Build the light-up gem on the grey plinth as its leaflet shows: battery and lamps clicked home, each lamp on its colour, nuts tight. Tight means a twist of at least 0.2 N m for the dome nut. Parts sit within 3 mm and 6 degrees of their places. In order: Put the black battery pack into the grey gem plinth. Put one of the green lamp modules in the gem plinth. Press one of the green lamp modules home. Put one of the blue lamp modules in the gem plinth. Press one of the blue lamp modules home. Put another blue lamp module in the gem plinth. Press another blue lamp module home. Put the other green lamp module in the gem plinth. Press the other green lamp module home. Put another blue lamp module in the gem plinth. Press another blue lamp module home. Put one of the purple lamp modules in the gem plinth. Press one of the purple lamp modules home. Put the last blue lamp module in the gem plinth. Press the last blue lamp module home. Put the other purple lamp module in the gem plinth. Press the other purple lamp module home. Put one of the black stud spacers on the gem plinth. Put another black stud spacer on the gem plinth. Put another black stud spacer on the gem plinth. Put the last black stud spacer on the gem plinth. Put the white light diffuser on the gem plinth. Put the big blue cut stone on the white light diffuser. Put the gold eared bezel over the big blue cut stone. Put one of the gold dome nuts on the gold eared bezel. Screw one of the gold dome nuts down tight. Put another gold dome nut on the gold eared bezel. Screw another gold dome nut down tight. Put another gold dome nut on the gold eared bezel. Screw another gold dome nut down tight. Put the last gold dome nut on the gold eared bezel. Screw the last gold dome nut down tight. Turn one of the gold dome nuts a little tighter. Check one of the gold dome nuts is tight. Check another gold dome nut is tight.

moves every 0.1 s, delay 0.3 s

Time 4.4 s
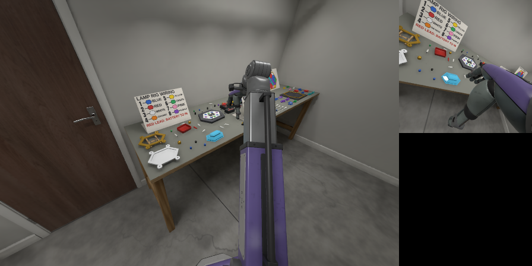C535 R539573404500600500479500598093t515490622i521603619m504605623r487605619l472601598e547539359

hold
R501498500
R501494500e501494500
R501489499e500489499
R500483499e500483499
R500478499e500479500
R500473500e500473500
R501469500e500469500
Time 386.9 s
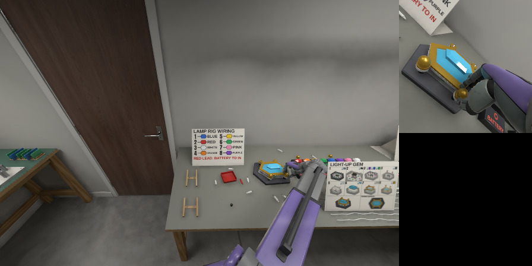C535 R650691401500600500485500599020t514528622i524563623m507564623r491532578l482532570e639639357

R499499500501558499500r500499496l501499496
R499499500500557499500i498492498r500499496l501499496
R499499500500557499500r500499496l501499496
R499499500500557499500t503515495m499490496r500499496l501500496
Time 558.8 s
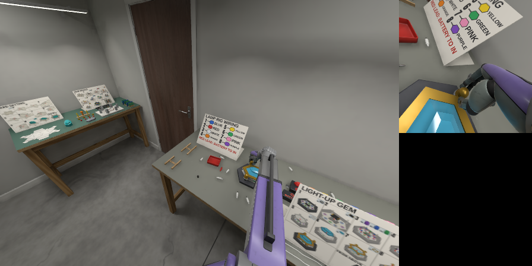C535 R598692428499600499504501600018t514531621i524563623m507563622r491530571l484530561e592639379

R499498500500558499500t505512496i498491498m499492497r500500496
R499499500500558499500
R499499500500559499500r500500496l500501500
R499498500499559499500
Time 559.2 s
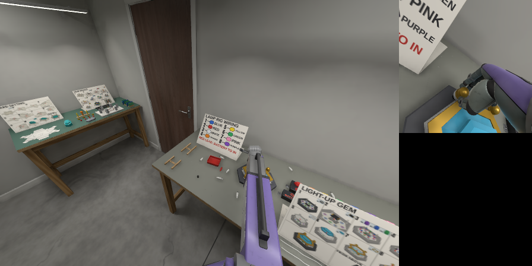C535 R597692428499600500572501570017t514531621i524564623m506564623r491529567l483530558e575638381

R499498500499558499500
R499499501499558500500
R500499500499558500500
R500498500499558500500
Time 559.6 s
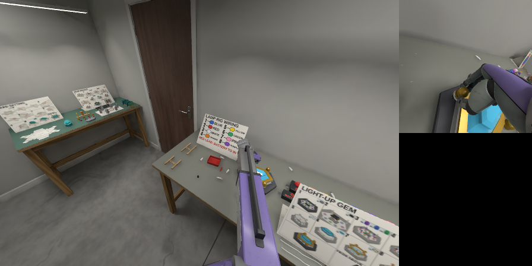C535 R597692428499600501600501500017t515531621i524564623m506563622r492529565l483531556e565639397

R500498500499554500500
R500498500499537501500
R500498500499517501500t501513496i498490498m500495498
hold
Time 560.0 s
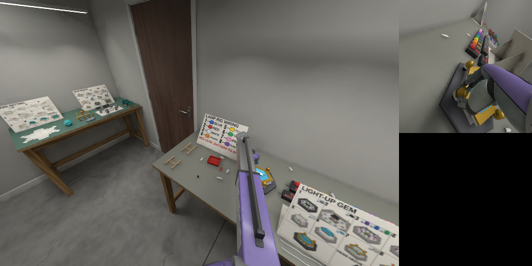C535 R597692428501600502572501431017t516531621i524564623m506563622r492529564l483531556e568639417

Rt501510497i498491498m500496498
Rt501509497i499493498
R500498499500499500500t501505499i500496499m500498499r500500499
R500498499500496500500t500501500i501500500m500500501r500500501l500500501
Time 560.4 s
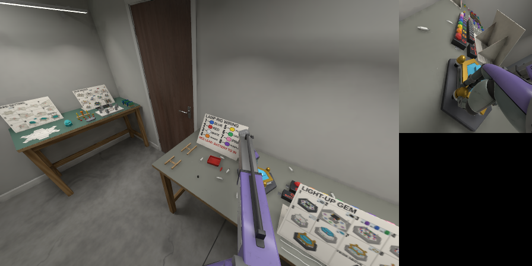C535 R597692428500600501554500416017t515531622i523564623m506563622r492529564l483531556e573639425

R500499499500484500500t500500499i500501500m500501500r499500500l500500499
R500499500500465500500t500500499r500500499l500500499
R499499499500450500500t500499500i499501500m500501500r500500499l501500500
R499499499500443499500i499501500m500501500r501500500l500500501
R500499499501442499500t500496501i500506500m500504500r500500501
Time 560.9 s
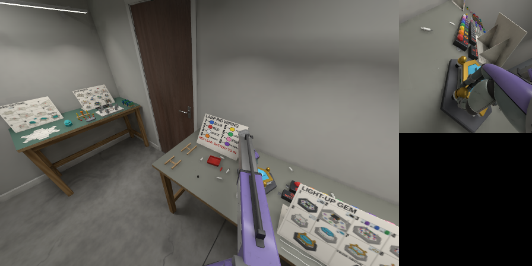C535 R597691428500600500557500418019t515529622i524565623m506563623r492529565l483531557e572639424

R500499499501442499500t500497500i500505499m500504499
R500499498501442500500i500503500
R500499498501442500500m500501500r500500503l500500505
R500499498501442500500r500501506l500500509
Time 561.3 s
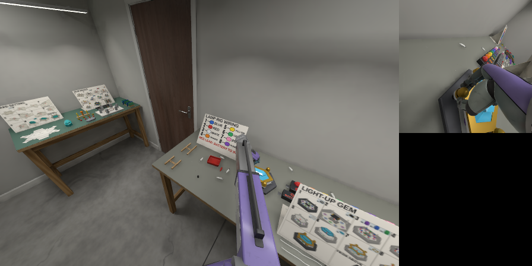C535 R597691429500600500597500477024t515528622i523567623m506566623r492529565l482531556e565639407

R501499498502442499500i500499500l501499508
R501499499502442500500l500501505
R501498499502442500500r500501503l500502504
R501498499501443501500r500501503l500502504
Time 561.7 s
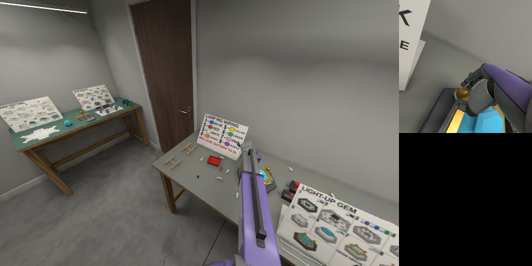C535 R597692429499600499586501552029t515526622i523571623m506569622r492529569l482531561e569638387

R502498499501442501500r500501503l500501503
R502499500501442501500r499501503
R501499500501442501500l500500502
R500499500501442501500
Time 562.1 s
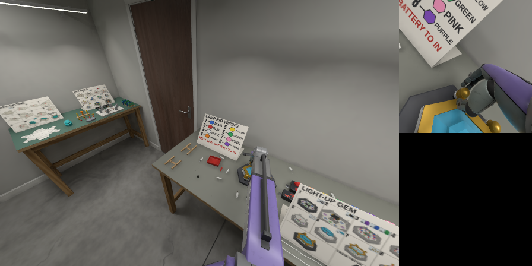C535 R597692428501600499526501597029t515526622i523570623m506569623r492530574l482532567e583638378

R500499500500441502500r500500501
R501499500500442502500l500500501
R501499500500442501500l500500501
R500499499500453501500l500500501
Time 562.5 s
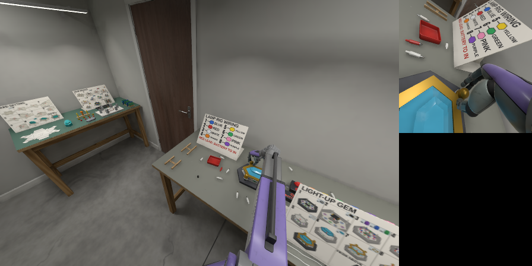C535 R597692428502600500452501588029t515526622i523570623m506569623r491531578l482532569e601638384

R500499499499473501500
hold
hold
hold
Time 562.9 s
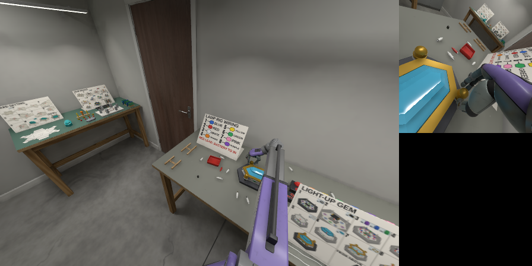C535 R597691428501600502408500539029t515526622i523570623m506569623r491531578l482532570e612639400

Rt500503500i500494499m500497500
R499499500500501500500t500506500i500492499m500496500
Rt500504500m500496500
R499499499500501500500t500499500m500496500
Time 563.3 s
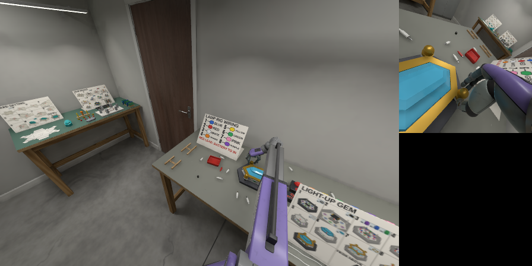C535 R597691428500600501403500525029t515526622i523570623m506569623r491531578l482532570e613639403

R500499499500503500500i500502500m500496500
R500499499500508500500m501496500
R500499499500525500500t500505499i499500500m501500500r500500499
R500499499500542500500t501510498i500496500m500498499r500499497l501500498
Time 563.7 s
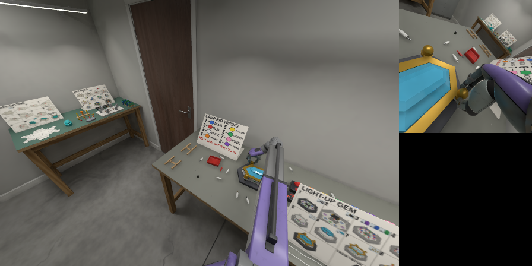C535 R597691428500600500404500527022t515527622i524563623m506564623r491531578l482532570e613639402

R500499498500554500500t501513497i500494499m499496498r500499496l502499496
R499499499501557500500t501512497i500494499m499493497r500499496
R499499499501558500500t502512496m500492496r500499496l502500496
R499499499501558500500t503513496i498494499r500499496l501499496
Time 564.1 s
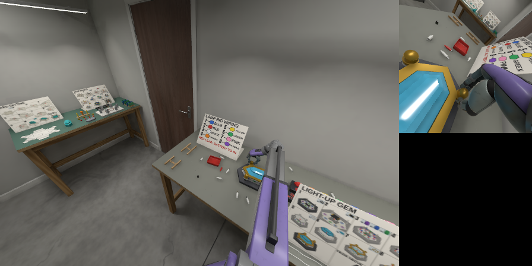C535 R597691429500600500421500561019t515529622i523563623m506564623r491531577l482532569e610639395

R499499499501558500500m500493497r500499496l501499496
R499498499501559499500t504512496r500499496l501499496
R499498499501558499500i499494498r500499496l501500496
R499499499501557499500r500499496
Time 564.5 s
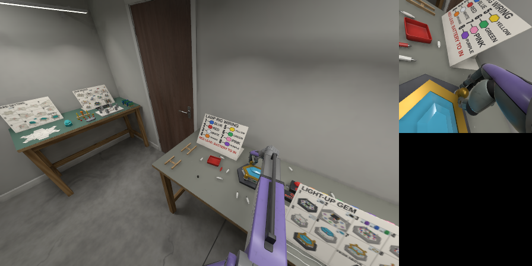C535 R597692428499600499484501599017t514530621i524563623m506563622r491530573l483531563e597639381

R498499499500558499500i499493498r500499496l500500498
R498498500500559499500r500500496l500500498
R499498500500559499500
R499498500500558499500
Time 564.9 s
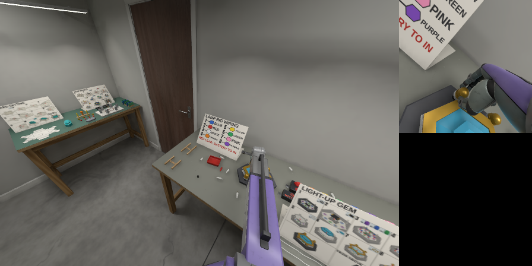C535 R597692428499600500557501582017t514531621i524563623m506563622r492528569l484531559e579638379

R499498500499558499500t503510497i498492498r500500497
R499498500499559500500
R499498500499559500500
R500498500499559500500
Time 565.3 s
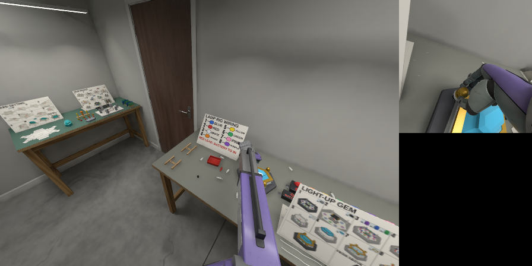C535 R597692428499600501598501519017t515531621i524564623m506564622r492528566l484531557e566639392

R499498500499558500500
R499498500499554501500
R500498499498536501500
R500498499498517501500
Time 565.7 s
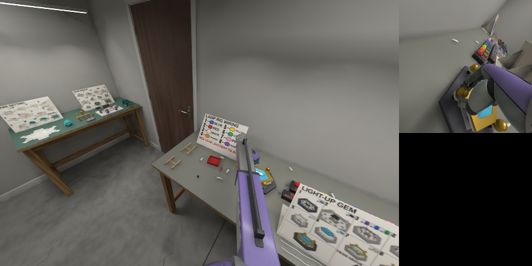C535 R597692428500600502584501445018t516531621i523564623m506564622r492528565l483531556e566639413

R499498499499504500500
hold
hold
R500498499500497500500t500505498i499496499m500497499r500500499
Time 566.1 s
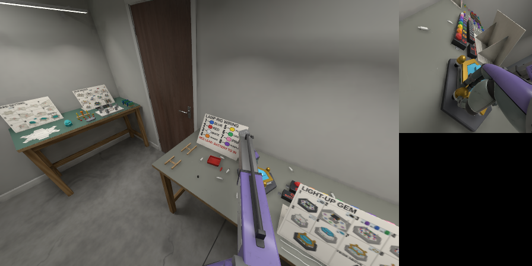C535 R597692428500600500554500416018t516531621i523564623m506563622r492528565l483531556e573639425

R500498499500491500500t499500500i500499500m500501500r500500501
R499498499500474500500t500499500i500501500r499500500
R499498499500457500500i500501500m500501500r500500499
R499499499500446500500t500499500i500501500r500500499
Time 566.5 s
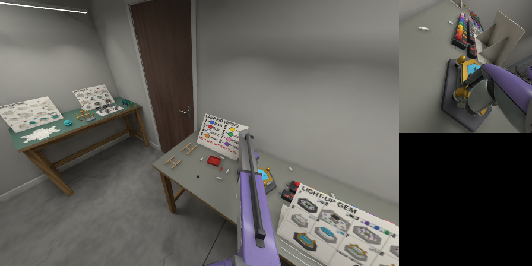C535 R597692428500600500556500417018t516530621i523564623m506563622r492528565l483531556e573639425

R500499499501443499500t500499500i500501500m500501500
R500499499501441499500t500497500i500502500m500503500
R500499499501441499500
R500499499501442499500m500501499
